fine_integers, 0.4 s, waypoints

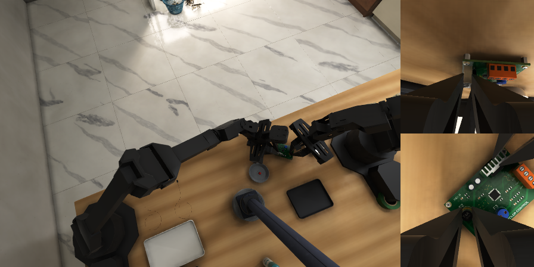R 115 -218 26, -5 24 -97, 97 23 1, 7. L 134 -162 27, -45 -63 -63, 81 -58 0, 6. Camera 16 130 735, 35 -7 -93, -30 -95 -4
11487,-21792,2593,-18225,-23152,-2327,745,13355,-16187,2658,22528,11571,-10689,553

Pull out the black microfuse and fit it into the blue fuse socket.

11512,-21646,3550,-18163,-23163,-2328,307,13360,-16177,2667,22540,11568,-10681,136
